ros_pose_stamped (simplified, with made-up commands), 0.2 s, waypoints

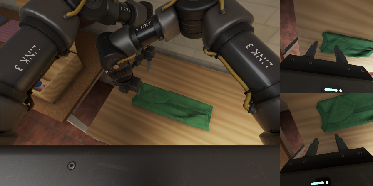R 438 39 157, 15 -14 -98, -39 -92 7, 54. L 587 -16 158, -11 -3 -99, -38 -92 7, 54. Base. Head 0 60. Camera 116 1 697, 50 0 -87, 0 -100 0
right_pose: {position: {x: 0.4382, y: 0.0391, z: 0.1570}, orientation: {x: 0.975, y: -0.194, z: 0.089, w: 0.055}}
right_gripper: {position: 0.0540}
left_pose: {position: {x: 0.5867, y: -0.0157, z: 0.1584}, orientation: {x: 0.979, y: -0.197, z: -0.050, w: 0.027}}
left_gripper: {position: 0.0538}
base: {forward: 0.0000, left: 0.0000, turn_left: 0.000}
head: {pan: 0.000, tilt: 1.052}

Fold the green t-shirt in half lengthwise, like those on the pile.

right_pose: {position: {x: 0.4382, y: 0.0385, z: 0.1569}, orientation: {x: 0.976, y: -0.194, z: 0.088, w: 0.055}}
left_pose: {position: {x: 0.5868, y: -0.0161, z: 0.1583}, orientation: {x: 0.979, y: -0.197, z: -0.050, w: 0.027}}
head: {pan: -0.003, tilt: 1.051}
